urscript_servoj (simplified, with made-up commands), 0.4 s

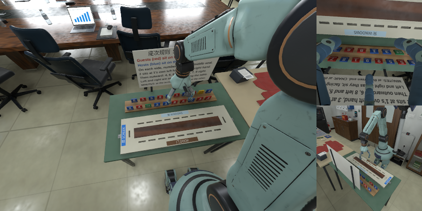R joints -10 11 110 -2 53 -56, 414 75 237, -1 -1 -100, 37 93 -1, 103, tips 0 -63 147, 50 29 147, -50 29 147. Torso joints 278. Base. Camera 43 205 719, 55 -4 -83, -7 -100 0
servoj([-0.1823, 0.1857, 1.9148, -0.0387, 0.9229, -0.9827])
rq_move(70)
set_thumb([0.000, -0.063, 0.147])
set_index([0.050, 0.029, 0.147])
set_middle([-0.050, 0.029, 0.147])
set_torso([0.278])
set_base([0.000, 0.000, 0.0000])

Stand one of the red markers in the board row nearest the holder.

servoj([-0.2838, 0.3591, 1.7488, -0.0502, 0.9154, -0.5805])
rq_move(126)
set_thumb([0.000, -0.050, 0.147])
set_index([0.034, 0.019, 0.147])
set_middle([-0.034, 0.019, 0.147])
